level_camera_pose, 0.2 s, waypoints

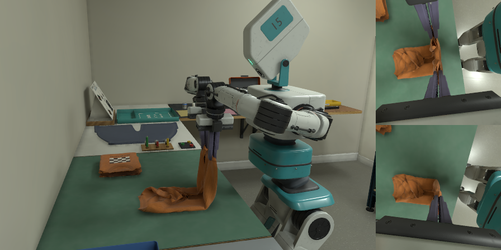R 74 413 1256, 4 99 -15, 98 -1 20, 4. L 96 412 1129, -2 99 15, 98 -1 20, 5. Base. Camera 1416, 0 25 97, 100 -1 0
R518603564504599485598499520004 L524603532498599515598499520005 B500500500

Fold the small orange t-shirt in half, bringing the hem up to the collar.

R512604562503599485598500520000 L518603530497599515598500520000
